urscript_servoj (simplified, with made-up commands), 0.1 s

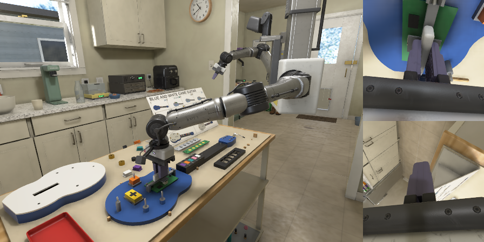R joints -15 121 24 121 96 -57 -42, 481 -366 332, 52 0 -85, -85 0 -52, 0. L joints 89 60 -110 47 104 -75 -130, 550 655 67, 0 0 -100, 91 -42 0, 11. Torso joints 333. Base. Camera 298 1249 436, 26 -93 -27, -96 -27 -3
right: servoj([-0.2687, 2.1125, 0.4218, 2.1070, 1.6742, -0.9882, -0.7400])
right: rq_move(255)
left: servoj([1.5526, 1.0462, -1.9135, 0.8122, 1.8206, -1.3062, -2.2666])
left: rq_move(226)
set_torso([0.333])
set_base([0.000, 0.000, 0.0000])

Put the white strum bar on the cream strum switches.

left: servoj([1.5528, 1.0463, -1.9136, 0.8129, 1.8195, -1.3058, -2.2650])
left: rq_move(139)
set_base([0.000, 0.000, 0.0001])
